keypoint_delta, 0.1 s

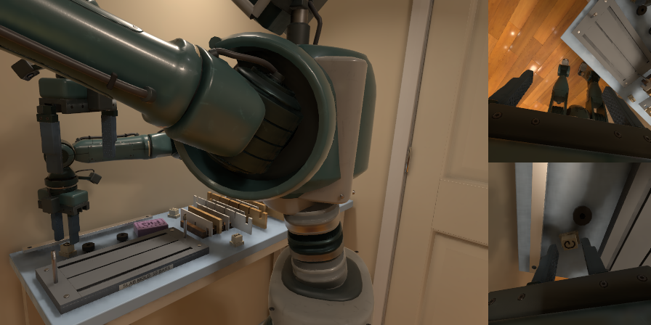R -420 367 740, 0 100 0, 94 0 -33, 38. L -251 114 512, 0 100 1, 25 0 97, 110. Base. Camera 414, 1 21 98, 100 -4 0

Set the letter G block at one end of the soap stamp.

R500516500 B500500500
